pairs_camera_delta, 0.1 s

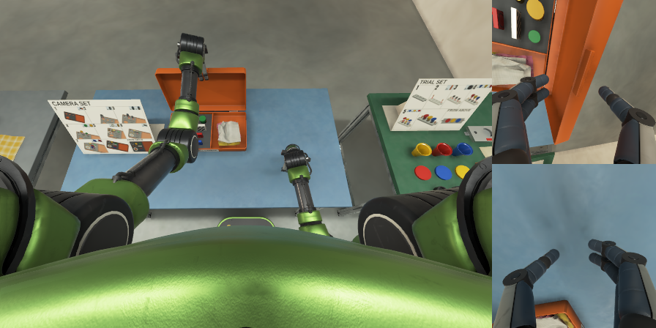R 205 -6 947, 0 31 95, -23 92 -31, 44, tips 0 -31 146, 12 29 146, -12 30 147. L -200 -439 859, -3 10 99, -18 -98 9, 75, tips 0 47 146, 12 -45 147, -12 -46 147. Base. Head 0 69. Camera 953, 0 -36 -93

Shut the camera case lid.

R: position x=+0 y=+0 z=+0 grip=+1 thumb thumb_x=+0 thumb_y=+0 thumb_z=+0 index index_x=+0 index_y=+0 index_z=+0 middle middle_x=+0 middle_y=+0 middle_z=-1 | L: position x=-3 y=-10 z=+13 rotation rx=+0.4 ry=-0.2 rz=-0.4 grip=+1 thumb thumb_x=+0 thumb_y=+0 thumb_z=+0 index index_x=+0 index_y=+0 index_z=+0 middle middle_x=+0 middle_y=+0 middle_z=+0 | base forward=+0 left=+0 turn_left=+0.0 | head pan=+0.0 tilt=-0.1
